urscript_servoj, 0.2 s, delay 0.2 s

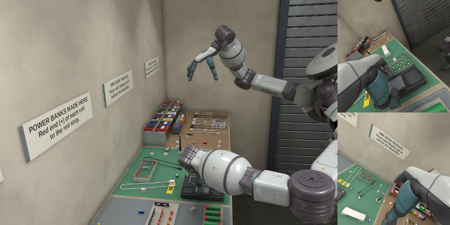R joints 125 37 -51 101 68 -112 51, 722 -151 485, 0 0 -100, 100 0 0, 119, tips 21 -14 152, 30 130 154, 6 130 155. L joints 104 59 -80 95 117 -69 -61, 697 251 47, -4 -3 -100, 1 100 -3, 24, tips 25 -27 133, 25 -88 135, 9 -56 80. Torso joints 412. Base. Camera 599 1331 773, 20 -93 -31, -98 -20 -4
servoj([2.1776, 0.6414, -0.8846, 1.7688, 1.1858, -1.9595, 0.8970]) # right
rq_move(0) # right
set_thumb([0.021, -0.014, 0.152]) # right
set_index([0.030, 0.130, 0.154]) # right
set_middle([0.006, 0.130, 0.155]) # right
servoj([1.8220, 1.0216, -1.4021, 1.6514, 2.0428, -1.1961, -1.0732]) # left
rq_move(203) # left
set_thumb([0.025, -0.027, 0.133]) # left
set_index([0.025, -0.088, 0.135]) # left
set_middle([0.009, -0.056, 0.080]) # left
set_torso([0.412])
set_base([0.000, 0.000, 0.0000])

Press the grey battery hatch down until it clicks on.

servoj([1.8307, 1.0234, -1.3931, 1.6557, 2.0456, -1.2088, -1.0613]) # left
rq_move(193) # left
set_thumb([0.024, -0.024, 0.133]) # left
set_index([0.024, -0.092, 0.135]) # left
set_middle([0.009, -0.055, 0.092]) # left
set_base([0.000, 0.000, 0.0006])
